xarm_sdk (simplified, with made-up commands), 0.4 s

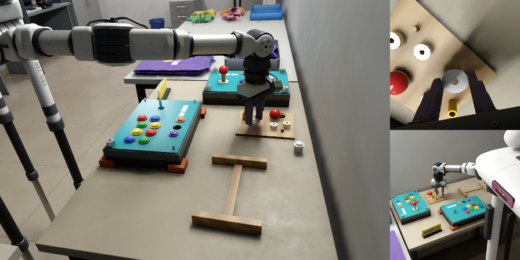R 877 215 39, 0 -1 -100, -49 -87 1, 36. Base. Camera 1004 -554 480, -33 78 -52, 93 35 -7
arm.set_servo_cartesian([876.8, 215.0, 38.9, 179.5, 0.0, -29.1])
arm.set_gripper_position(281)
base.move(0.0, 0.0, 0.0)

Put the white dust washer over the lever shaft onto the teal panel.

arm.set_servo_cartesian([811.9, 208.1, 87.9, 179.6, 0.2, -18.3])
arm.set_gripper_position(3)
base.move(-0.1, -0.1, 0.0)
